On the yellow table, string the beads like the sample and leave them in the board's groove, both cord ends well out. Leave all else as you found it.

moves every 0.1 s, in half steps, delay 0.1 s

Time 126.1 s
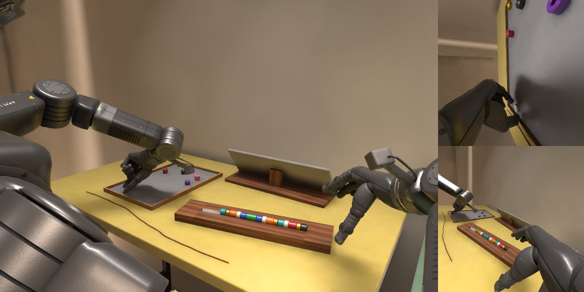C516 R552567382454581536511465593096t515488623i521606624m504606625r487607622l472604602e538573284 L429595475435573479531500405013t515473624i515433626m507456574r490460566l478461559e398527442

Lt500496500i500506500
Lt501495500i501507500
Lt500495500i501508499
Lt500495500i501510499
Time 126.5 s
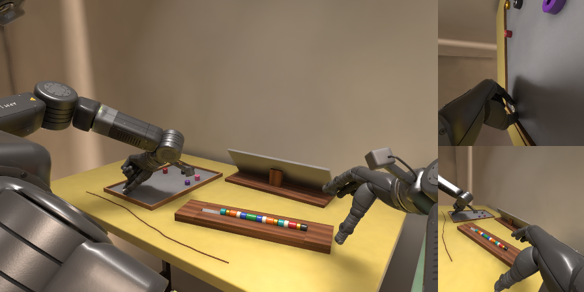C516 R552567382454581536511465593096t515488623i521606624m504606625r487607622l472604602e538573284 L429596475435573479531500405007t515468625i515436627m507456574r490460566l478461559e398527442

L497500498t500499499i501507498
L497486498t501497499i502508498m500500499r500500499l501500499
L498466496i501507498m500500498r500500498l501500498
L504442493499502494500m500500497r500500497e492462497
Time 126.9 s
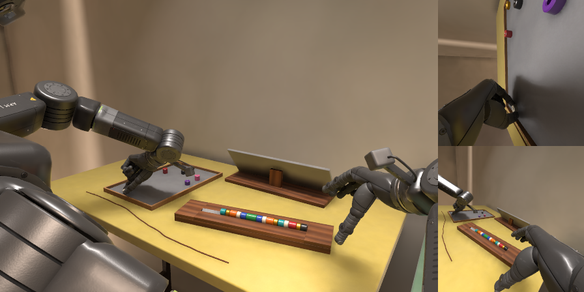C516 R552567382454581536511465593096t515488623i521606624m504606625r487607622l472604602e538573284 L429596475435573479531500405005t514468625i515439626m507456574r490460566l478461559e398527442

L516430486499504487500r500499498
L535444475500510474500
L553466465498514461500
L566486454497518453500
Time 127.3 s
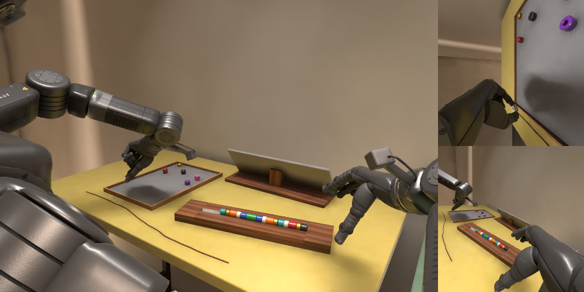C516 R552567382454581536511465593096t515488623i521606624m504606625r487607622l472604602e538573284 L433584473441579481528497404005t515468625i515440626m507456571r490459563l479461557e394519442

L577492449496520446500e467490503
L582494445497522441500e469496504
L582494445497522441500e464502505
L580496444497522441500e470514507
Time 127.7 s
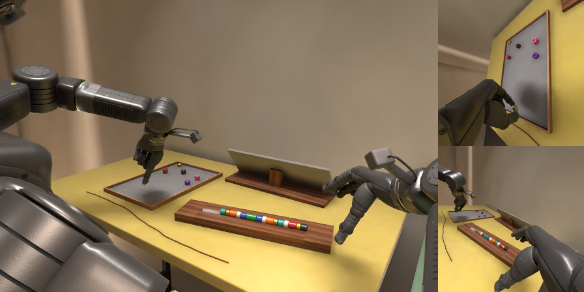C516 R552567382454581536511465593096t515488623i521606624m504606625r487607622l472604602e538573284 L449583464470594485511488401005t515468625i515440626m507456571r490459563l479461557e388517442

L578498447497522441500e470518507
L581498447495522440500
L580500448495522440500
L581502447496522439500
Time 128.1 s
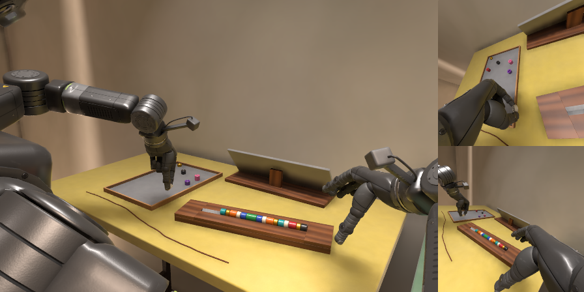C516 R552567382454581536511465593096t515488623i521606624m504606625r487607622l472604602e538573284 L467583453506599485491486401005t515468625i515440626m507456571r490459563l479461557e383520444

L581508447498522440500e489548507
L579518450497522444500e500554504
L576528454497520448500e510564504
L565534461498516458500
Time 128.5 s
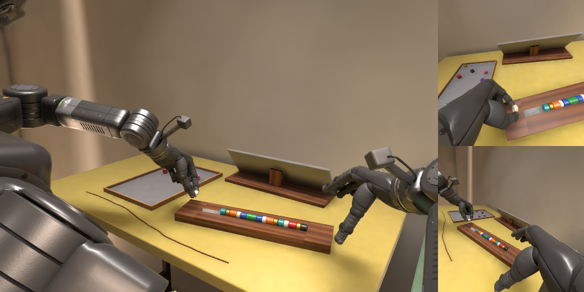C516 R552567382454581536511465593096t515488623i521606624m504606625r487607622l472604602e538573284 L485584442542589480471492405005t515468625i515440626m507456571r490459563l479461557e380529445

L549536471498510470500
L526524485499506483500
L509514494
L505506496
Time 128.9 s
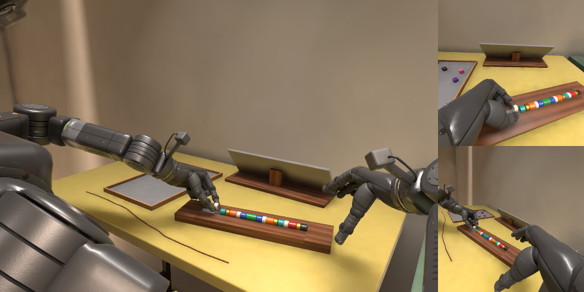C516 R553567382454581536511465593096t515488623i521606624m504606625r487607622l472604602e538573284 L496590436558578474462497408005t515468625i515440626m507456571r490459563l479461557e383540445

L508506495
L509502496
L506500499
hold
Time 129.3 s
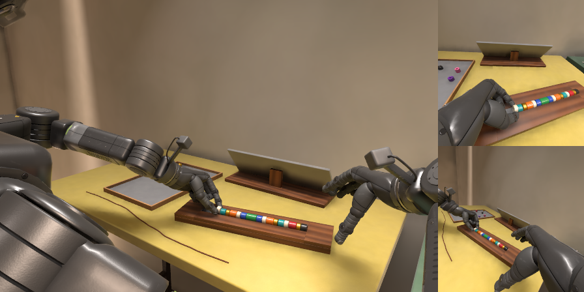C516 R552567382454581536511465593096t515488623i521606624m504606625r487607622l472604602e538573284 L498591435558577474462498408005t515468625i515440626m507456571r490459563l479461557e384542445

hold
hold
L498498499502500504500t500498499i500502499
L498498499503500507500t499500500i500501500
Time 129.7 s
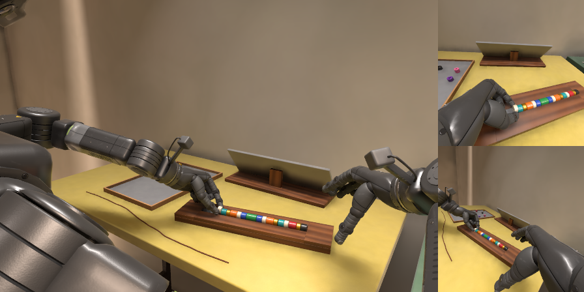C516 R552567382454581536511465593096t515488623i521606624m504606625r487607622l472604602e538573284 L498591435558577474462498408005t515468625i515440626m507456571r490459563l479461557e385542445

Lt500501500i500499500
L498498499501500503500t500502500i500498500
Li500497500
L497496501t500503500i499497500
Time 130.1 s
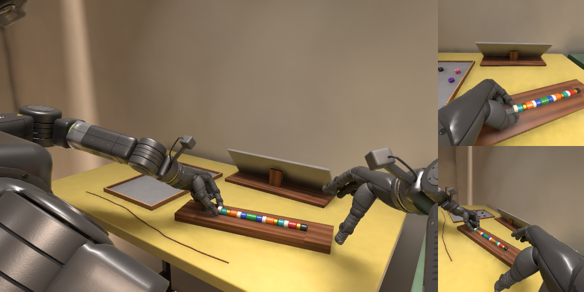C516 R552567382454581536511465593096t515488623i521606624m504606625r487607622l472604602e538573284 L498591435556579475462498408008t515470625i515439626m507456571r490459563l479461557e386540445

L497486501t500507500i499490500m500500501r500500501l500500501
L496476502t500509500i499487499m500500502r500500502e500480500
L492462509502500504500t500506499i500492499l500500502
L486456519505502510500i500498499m499500502r500500502
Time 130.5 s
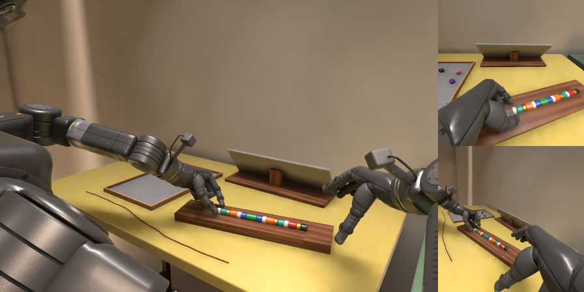C516 R552567382454581536511465593096t515488623i521606624m504606625r487607622l472604602e538573284 L498589435555580475462498408019t514477625i515429626m507456572r490459564l479461558e386539445

L476464542512502522500
L465478563518504532500i500501500
L456488586523504543500
L449494596525504546500e509448494
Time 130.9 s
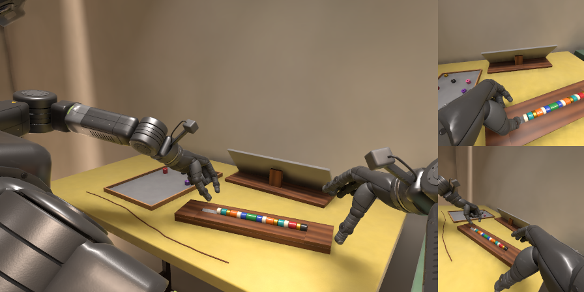C516 R552567382454581536511465593096t515488623i521606624m504606625r487607622l472604602e538573284 L494583443544588481461499408022t514479624i515427625m506456574r490459566l479461559e385530445

L448494597526506549500t501499500
L447494599527506550500
L447496599527506550500
L445498598529506551500
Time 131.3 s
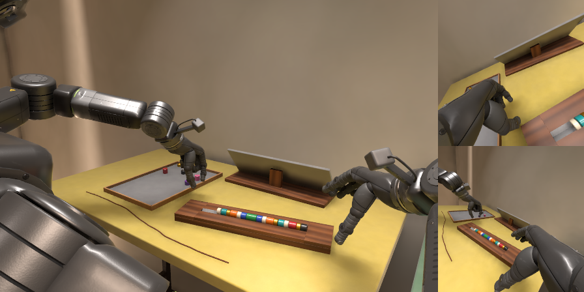C516 R552567382454581536511465593096t515488623i521606624m504606625r487607622l472604602e538573284 L483583463512599496457501410022t515479624i515427625m506456574r490459566l479461559e387521444

L445500598529504551500e537484490
L447500599527504550500e542486489
L448500597527506550500
L448502597527506550500
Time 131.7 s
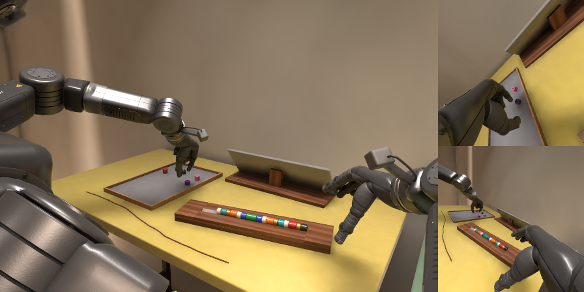C516 R552567382454581536511465593096t515488623i521606624m504606625r487607622l472604602e538573284 L471583484477596514454502411022t515479624i515427625m506456574r490459566l479461559e393518442

L445504598527506550500
L445510598527506550500
L449520588526506545500
L458528575523504538500e534554495
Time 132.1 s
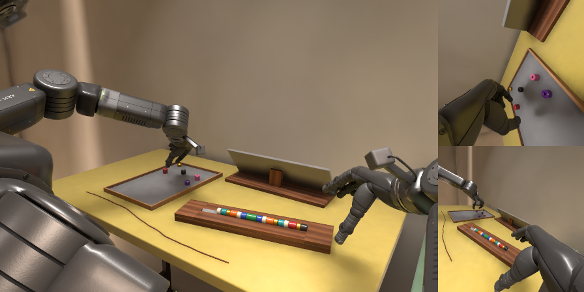C516 R552567382454581536511465593096t515488623i521606624m504606625r487607622l472604602e538573284 L459583504447579532449501414022t515479624i515427625m506456574r490459566l479461559e401521440

L469534554516504527500e524558499
L479534534510502518500e515556498
L488524516506502509500
L494512506
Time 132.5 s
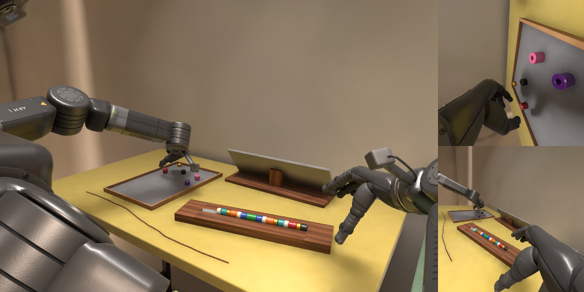C516 R552567382454581536511465593096t515488623i521606624m504606625r487607622l472604602e538573284 L452589516433562541447500415022t515478624i515427625m506456574r490459566l479461559e406531440

hold
hold
L498500499
hold
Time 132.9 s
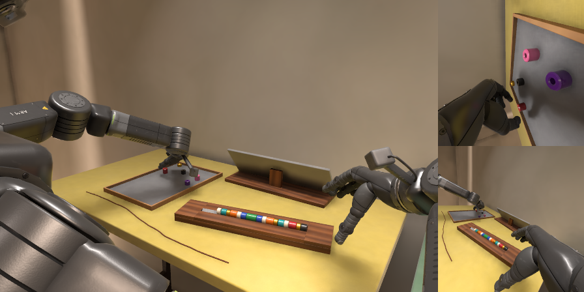C516 R552567382454581536511465593096t515488623i521606624m504606625r487607622l472604602e538573284 L452591517432560542447500415022t515479624i515427625m506456574r490459566l479461559e406533440

hold
hold
L497512498t500498500i500502500
L497524498t500496500i500504500
L498528499i500504500
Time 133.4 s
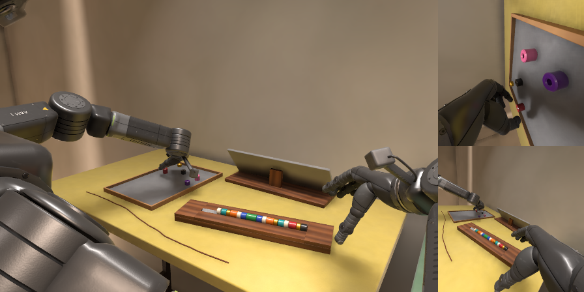C516 R552567382454581536511465593096t515488623i521606624m504606625r487607622l472604602e538573284 L452592517432560542447500415020t515477624i515428625m506456574r490459566l479461559e407534440

L498520499t500497500i500504500
Lt500497500i500504500
Li500505500
Lt500497500i500505500
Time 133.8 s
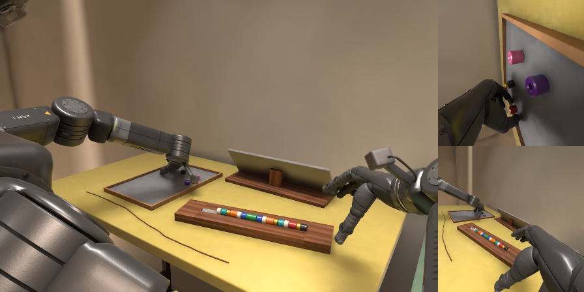C516 R552567382454581536511465593096t515488623i521606624m504606625r487607622l472604602e538573284 L452596517432560542447500415014t515474624i515433625m506456574r490459566l479461559e407537440

L497498501t500497500i500505500
Lt500497500i500505500
L498496499t500497500i500505500
L498480499t500497500i501505500
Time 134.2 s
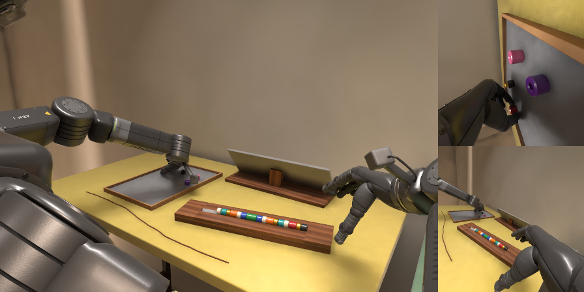C516 R552567382454581536511465593096t515488623i521606624m504606625r487607622l472604602e538573284 L452596517432560542447500415008t515470624i515439626m506456574r490459566l479461559e407537440

L497462498498500499500t500501500i500502499
L502442489496500495500t500498500i500503499m500500499r500500499l500500499
L509434475493498489500t500497499i500502499m500500498r500500498l500500498
L518446452487496475500t500495499i500503499m500500497r500500497e473452505
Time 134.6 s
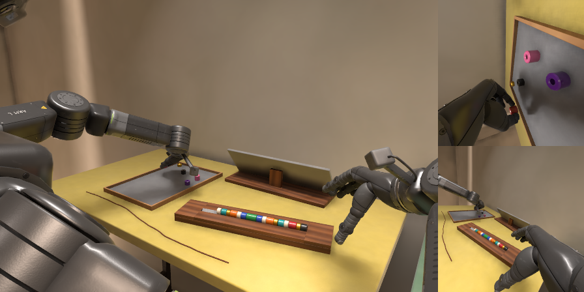C516 R552567382454581536511465593096t515488623i521606624m504606625r487607622l472604602e538573284 L453589516434562541447500415007t515471624i516441625m506456574r490459565l479461559e406533440

L529466431482496465500l500499498
L536482412477494455500t500497500
L544488400472494447500
L544492396469494445500e453492511
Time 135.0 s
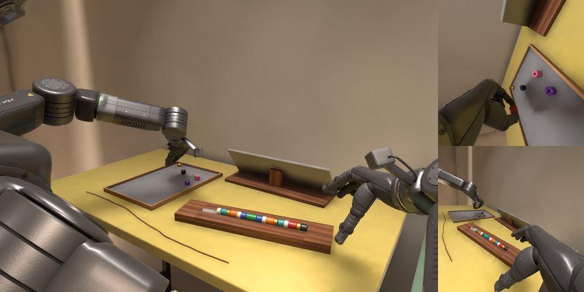C516 R552567382454581536511465593096t515488623i521606624m504606625r487607622l472604602e538573284 L460583501451582531450502414007t515470625i516441625m506456571r490459563l478460557e398525442

L546494392469494445500e454498509
L545496394469494445500e457506508
L546496392470494443500e457516508
L545498394470494443500e460522508
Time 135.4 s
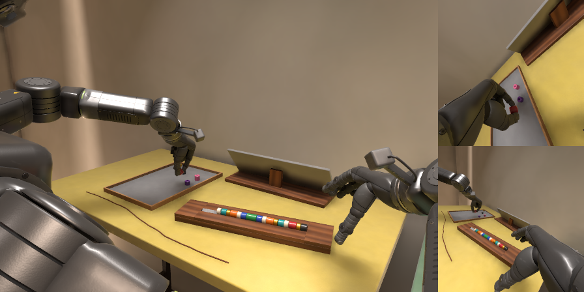C516 R552567382454581536511465593096t515488623i521606624m504606625r487607622l472604602e538573284 L471583479485598511454503411007t515470625i516441625m506456571r490459563l478460557e389524444

L544500393470494443500e462530507
L543502395469494445500e468534506
L545506394469494445500
L546516397470494446500
